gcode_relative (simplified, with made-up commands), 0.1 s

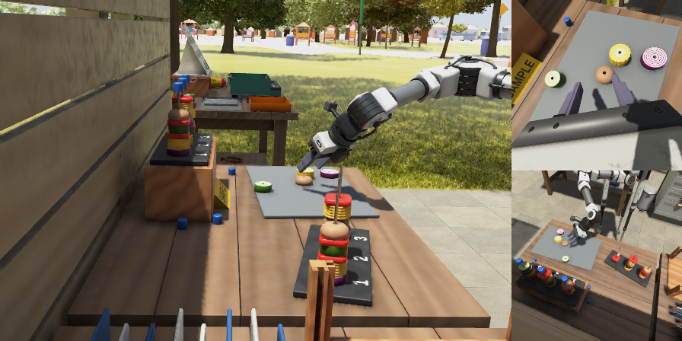R 771 -386 72, 24 -66 -71, -94 -34 0, 53. Base. Camera 1359 780 403, -34 -90 -26, -94 34 3

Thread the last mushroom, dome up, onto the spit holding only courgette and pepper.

G91 G1 X-1.1 Y-10.1 Z-5.7 A0.0 B0.0 C-0.5 S53.5
